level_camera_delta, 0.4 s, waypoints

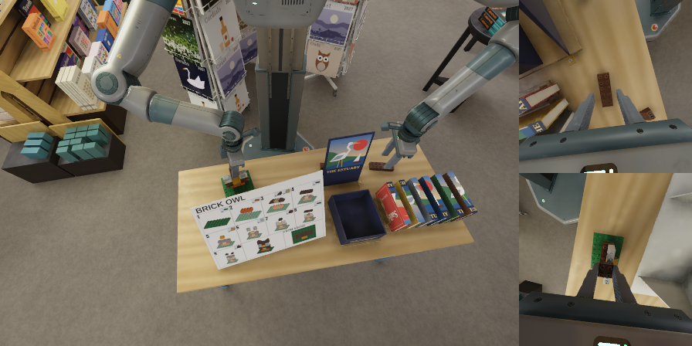R -144 791 429, -13 99 -4, 31 0 -95, 31. L 477 843 490, 0 100 0, 10 0 99, 52. Base. Camera 910, -5 88 47, 100 5 0

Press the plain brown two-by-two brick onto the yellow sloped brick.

R499504500505500486470 L500500500 B500500500
